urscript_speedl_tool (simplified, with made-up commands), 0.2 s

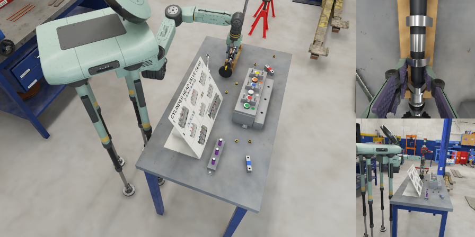R 311 1048 1283, 1 100 0, 93 0 -37, 28. Base. Camera 1107, -2 80 60, 100 3 0

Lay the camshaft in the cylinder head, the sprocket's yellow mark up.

speedl(in_tool([-0.003, 0.003, -0.084, 0.00, 0.00, 0.00]), a=5)
rq_move(221)
set_base([0.000, 0.000, 0.00])
